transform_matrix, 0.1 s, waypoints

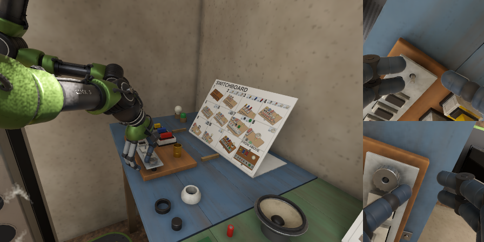R 238 -103 885, 0 0 -100, -94 -34 0, 26, tips 0 -21 145, 12 23 146, -12 22 146. L 301 207 892, 0 0 -100, 90 45 0, 34, tips 0 26 130, 12 -25 130, -12 -25 131. Base. Camera 73 -599 1226, 49 79 -36, 85 -52 3
right matrix: 0.343 -0.939 0.004 0.238 -0.939 -0.343 -0.003 -0.103 0.004 -0.002 -1.000 0.885; gripper: 0.026; thumb: 0.000 -0.021 0.145; index: 0.012 0.023 0.146; middle: -0.012 0.022 0.146
left matrix: -0.445 0.895 0.003 0.301 0.895 0.445 -0.001 0.207 -0.002 0.003 -1.000 0.892; gripper: 0.034; thumb: 0.000 0.026 0.130; index: 0.012 -0.025 0.130; middle: -0.012 -0.025 0.131
base: 0.000 0.000 0.000

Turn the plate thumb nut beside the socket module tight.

right matrix: 0.331 -0.944 -0.001 0.272 -0.944 -0.331 0.002 -0.106 -0.003 0.000 -1.000 0.885; gripper: 0.031; thumb: 0.000 -0.025 0.146; index: 0.012 0.022 0.147
left matrix: -0.445 0.896 0.002 0.301 0.896 0.445 -0.002 0.208 -0.002 0.001 -1.000 0.892; thumb: 0.000 0.026 0.129; middle: -0.012 -0.025 0.130
base: 0.000 0.000 0.001
